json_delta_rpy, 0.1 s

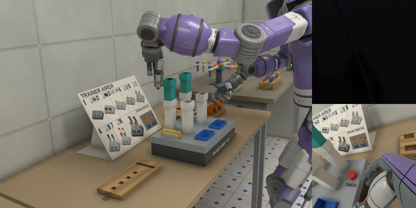R 328 -90 156, 7 82 -56, 93 -25 -25, 44, tips 15 17 124, 24 76 126, 6 76 125, -10 40 66. L 531 366 332, 0 0 -100, -19 98 0, 20, tips 15 -29 124, 23 -64 126, 6 -64 125, -10 -40 66. Base. Camera 299 1413 563, 22 -94 -27, -98 -22 -4

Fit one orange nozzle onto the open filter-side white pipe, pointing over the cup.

{"right": {"position": {"x": -2.9, "y": -2.1, "z": -13.8}, "rotation": {"roll": 1.9, "pitch": 2.1, "yaw": -3.7}}}
